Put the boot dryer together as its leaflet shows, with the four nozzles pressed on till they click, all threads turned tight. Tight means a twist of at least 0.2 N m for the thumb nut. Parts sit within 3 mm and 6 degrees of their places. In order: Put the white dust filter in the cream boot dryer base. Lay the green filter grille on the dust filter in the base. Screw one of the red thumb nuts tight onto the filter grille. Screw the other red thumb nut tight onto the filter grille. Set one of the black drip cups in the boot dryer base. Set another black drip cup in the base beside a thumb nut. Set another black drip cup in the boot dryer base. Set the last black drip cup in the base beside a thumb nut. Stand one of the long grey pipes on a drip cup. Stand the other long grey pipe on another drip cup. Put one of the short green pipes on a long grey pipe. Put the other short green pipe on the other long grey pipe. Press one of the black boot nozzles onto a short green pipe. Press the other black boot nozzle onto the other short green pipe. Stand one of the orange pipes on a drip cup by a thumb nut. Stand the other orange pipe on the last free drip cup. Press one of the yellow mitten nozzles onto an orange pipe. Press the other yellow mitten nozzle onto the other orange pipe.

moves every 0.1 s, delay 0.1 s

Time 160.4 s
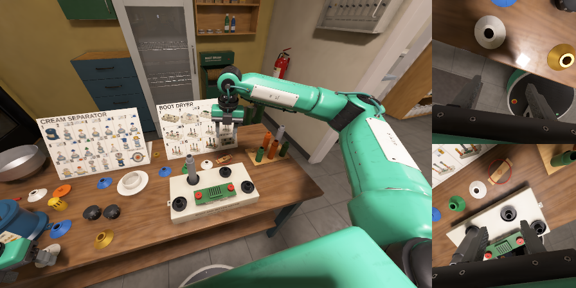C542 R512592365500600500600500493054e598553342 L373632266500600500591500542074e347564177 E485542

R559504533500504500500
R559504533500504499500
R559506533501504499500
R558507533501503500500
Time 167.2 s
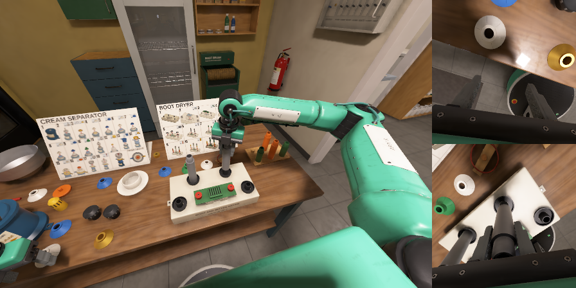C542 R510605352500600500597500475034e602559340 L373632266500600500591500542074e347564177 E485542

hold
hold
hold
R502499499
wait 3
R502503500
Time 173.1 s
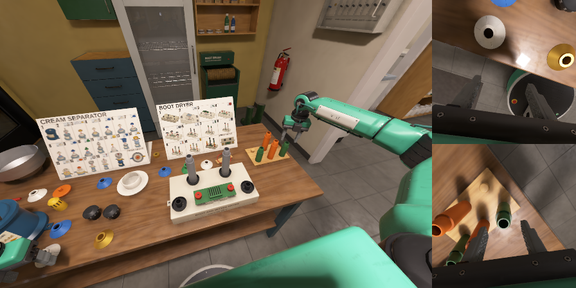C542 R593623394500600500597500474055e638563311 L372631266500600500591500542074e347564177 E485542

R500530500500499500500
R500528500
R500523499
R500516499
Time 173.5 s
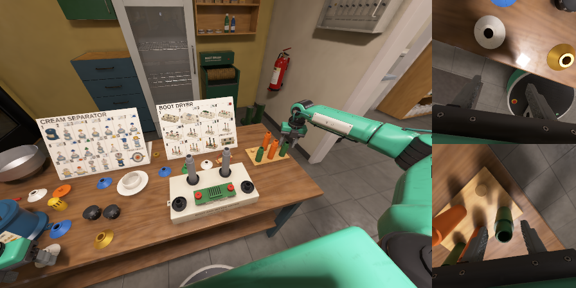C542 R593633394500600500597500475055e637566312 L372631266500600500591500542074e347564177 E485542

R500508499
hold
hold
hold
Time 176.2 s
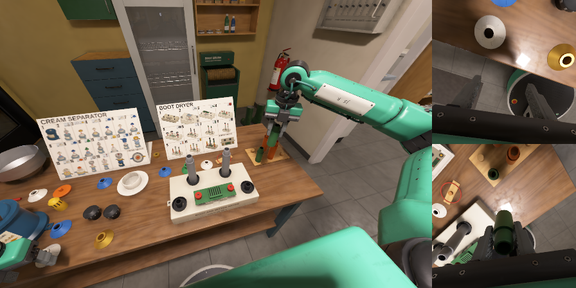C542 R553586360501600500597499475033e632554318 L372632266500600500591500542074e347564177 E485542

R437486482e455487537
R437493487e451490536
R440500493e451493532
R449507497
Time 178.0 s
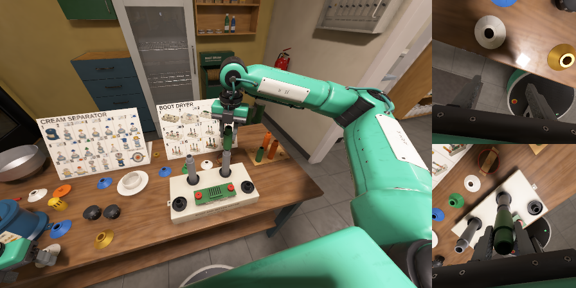C542 R510584353500600500597500475033e600549341 L373632266500600500591500542074e347564177 E485542

R501507500
R501509500
R501510499
R501511499
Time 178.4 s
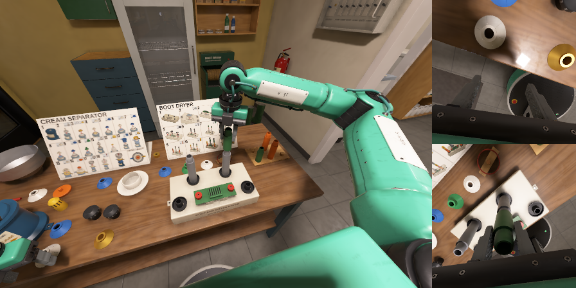C542 R510587353500600500597500475033e600550341 L373632266500600500591500542074e347564177 E485542

R501512499
R501511499
R501508499
R501505499
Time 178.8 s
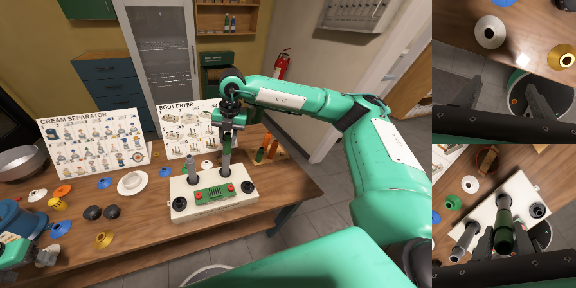C542 R510592353500600500597500475033e601552341 L373632266500600500591500542074e347564177 E485542

hold
hold
hold
R501499500500501500521
hold
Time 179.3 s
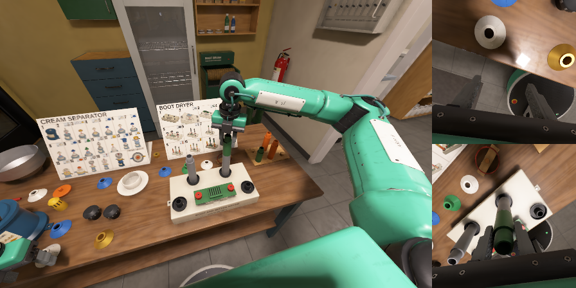C542 R510593353500600500597500475033e601553341 L373632266500600500591500542074e347564177 E485542

hold
hold
R501492499
R501480499
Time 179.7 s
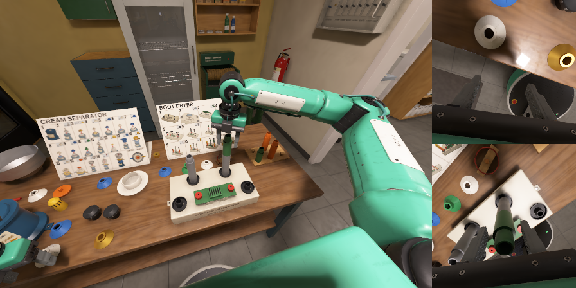C542 R510593353500600500597500474054e601553341 L373632266500600500591500542074e347564177 E485542

R501469499
R502466499e498480499
R510470504500499500500e505473494
R525478514500498500500e519480488
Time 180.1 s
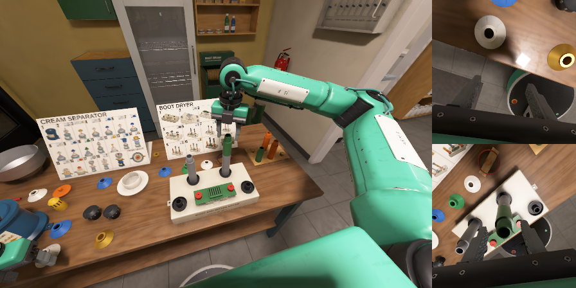C542 R510582353500600500597500474054e600548341 L373632266500600500591500542074e347564177 E485542

R540490523500496500500e528496485
R549506529500495500500e533510483
R550519530500494500500e533516482
R547528529500494500500e529518483
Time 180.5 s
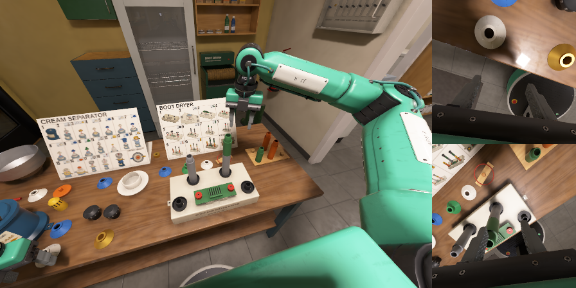C542 R524578362500600500598500479054e610544335 L373632266500600500591500542074e347564177 E485542

R543534527500494500500e525517484
R540540524501494500500
R538545522501494500500
R534548520501494500500
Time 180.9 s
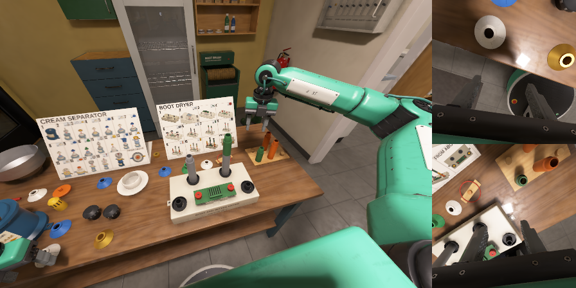C542 R542592373500600499599500488054e622551328 L373631266500600500591500542074e347564177 E485542

R529549518501494500500
R524549515501494500500
R519543511500495500500
R513533507500497500500
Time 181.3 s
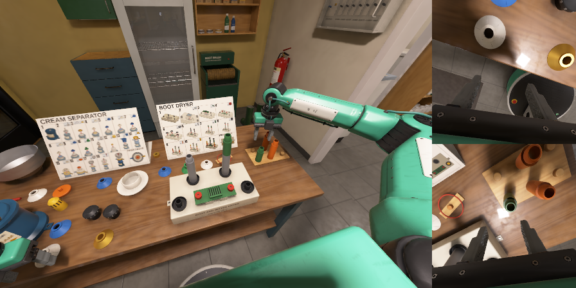C542 R554612381500600500600500497054e627559323 L372631266500600500591500542074e347564177 E485542

R508520504501498500500
R503508501
hold
hold
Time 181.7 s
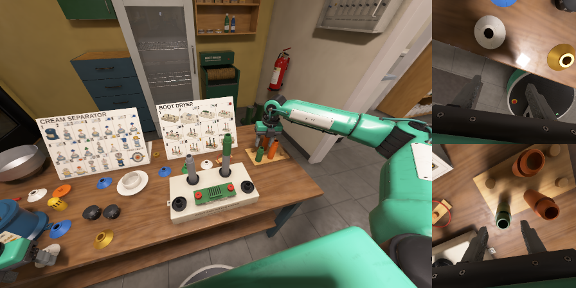C542 R558623383500600500600500500054e628563322 L372631266500600500591500542074e347564177 E485542

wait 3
R500499499
hold
R500499499
hold
hold
R500511499
R499523500500500499500
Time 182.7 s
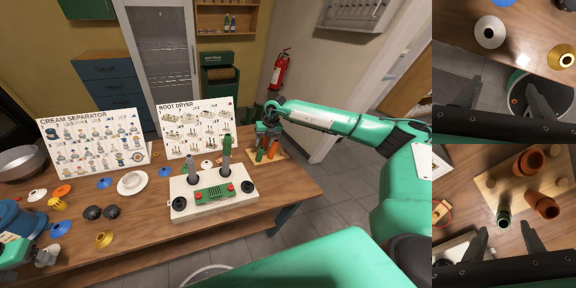C542 R558622383500600500600500500054e628563322 L372631266500600500591500542074e347564177 E485542

R500530500
R500529499
R501523499
R500516499
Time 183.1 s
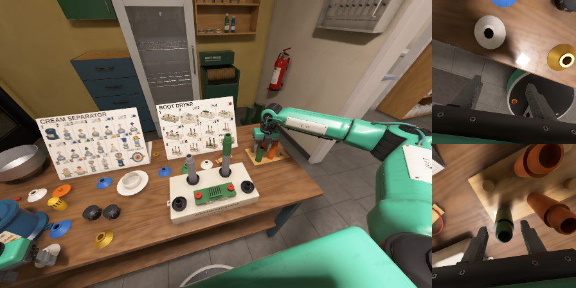C542 R557633383501600500600499500054e627566323 L372631266500600500591500542074e347564177 E485542

R500508499
hold
hold
hold
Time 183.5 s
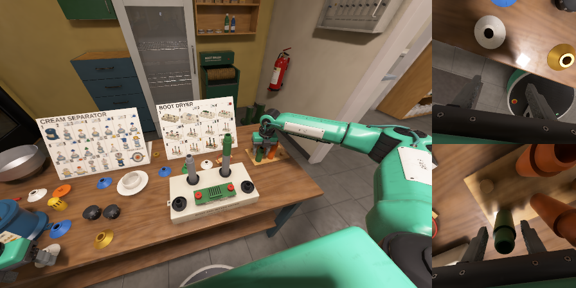C542 R557638383501600500600499500054e627568323 L372631266500600500591500542074e347564177 E485542

R501499500500500500470
hold
hold
hold
hold
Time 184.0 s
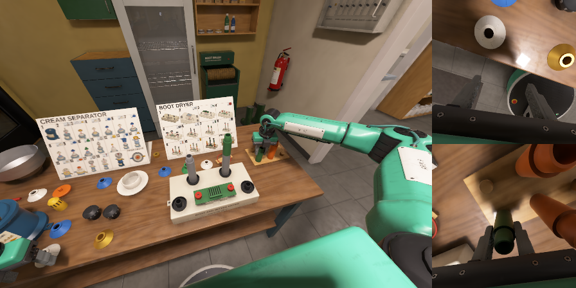C542 R557638384501600500600499500033e627568323 L372631266500600500591500542074e347564177 E485542

hold
R500494499
R500484499
R498476498
R493474497
R482473495
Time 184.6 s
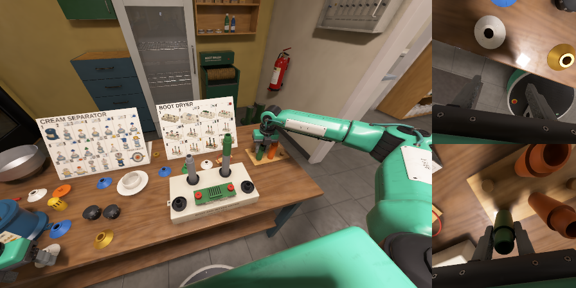C542 R557633383501600500600499500033e627566323 L372631266500600500591500542074e347564177 E485542

R469471492
R458466489
R451464486
R450464485
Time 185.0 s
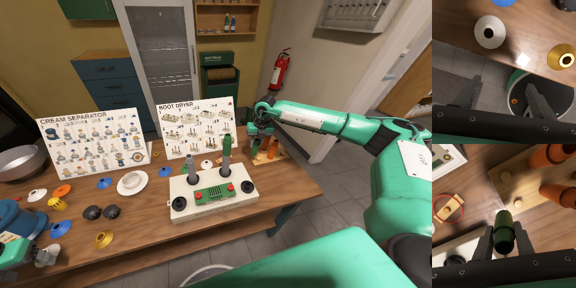C542 R545621380501600500600499500033e622563327 L372631266500600500591500542074e347564177 E485542

R449465485499499501500e467487523
R448465484e465485523
R448466483e463484521
R449467482
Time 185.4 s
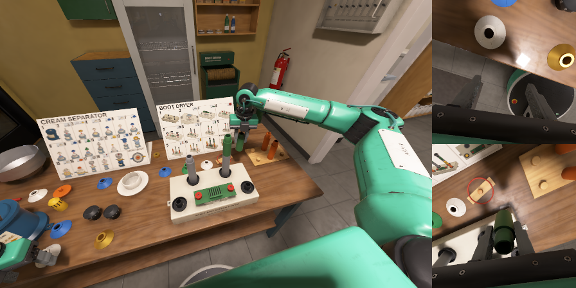C542 R524607374500600500600500501033e609559337 L373632266500600500591500542074e347564177 E485542

R448466481
R449468479
R449469477
R450471476
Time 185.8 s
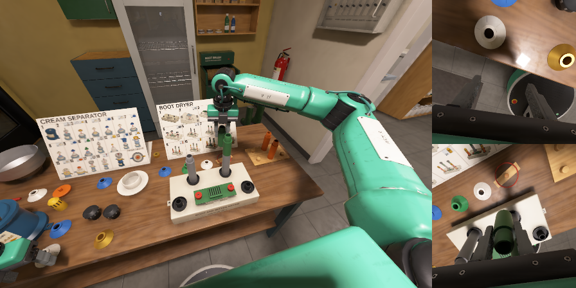C542 R502593367500600499600500501033e591552344 L373632266500600500591500542074e347564177 E485542

R449472473
R454478468
R459485462
R473495463e474493502
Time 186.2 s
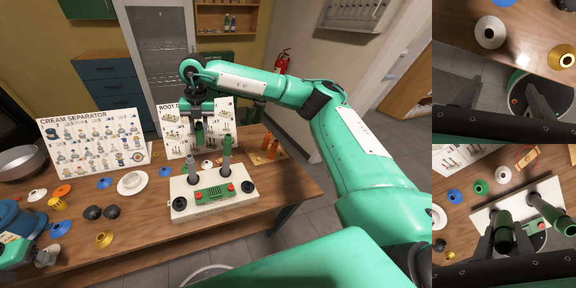C542 R482582355501600500600499501033e572545348 L373632266500600500591500542074e347564177 E485542

R489504468500500501500e489499501
R500508479e500501500
R503505490e501502500
Re500501500
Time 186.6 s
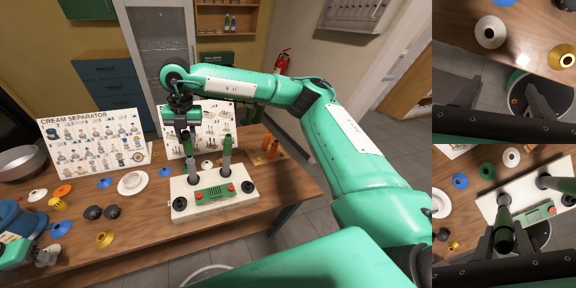C542 R474583343500600500600500501033e566544349 L373632266500600500591500542074e347564177 E485542

hold
hold
hold
hold
R503500499
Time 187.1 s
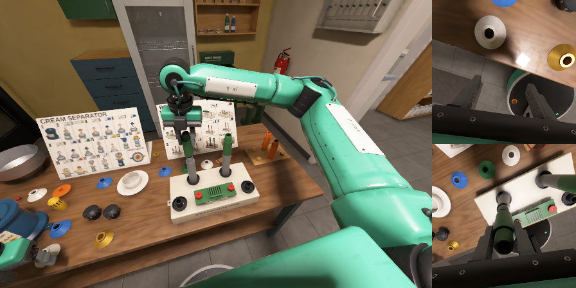C542 R474582342500600500600500501033e566544349 L373631266500600500591500542074e347564177 E485542

hold
hold
R501499500
hold
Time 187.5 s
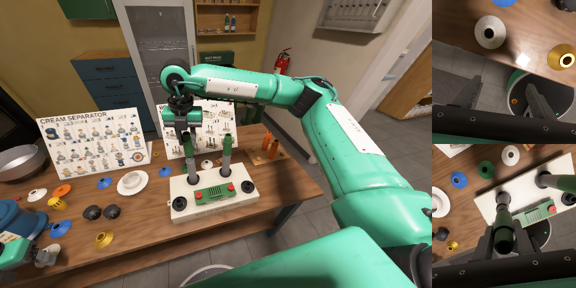C542 R475583342500600500600500501033e567544349 L373631266500600500591500542074e347564177 E485542

hold
R500500500
R499501501501500499500
R499503501
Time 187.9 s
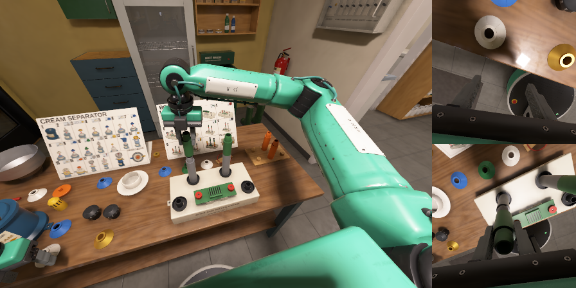C542 R474583343500600500600500501033e566544349 L373631266500600500591500542074e347564177 E485542

R500505500
R501507500
R501508499
R501510499
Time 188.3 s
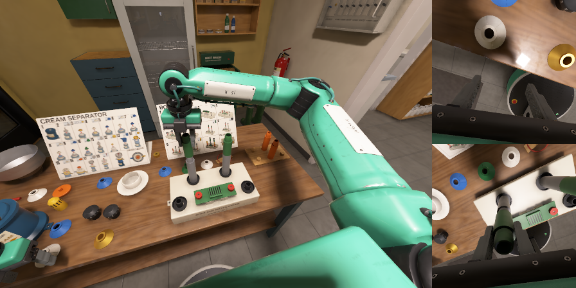C542 R474585343501600500600499501033e565545349 L373631266500600500591500542074e347564177 E485542

R501512499
R502512499
R502511499
R501508499
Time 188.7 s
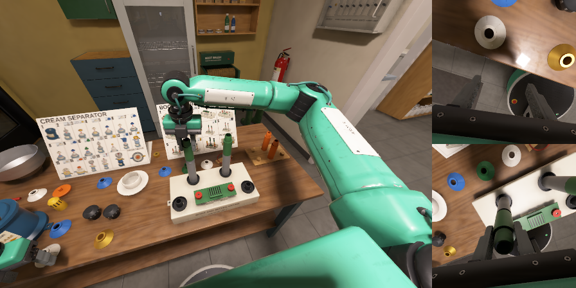C542 R474591343501600500600499501033e566547349 L373631266500600500591500542074e347564177 E485542

R501505500
hold
hold
hold
R501499499500500500518
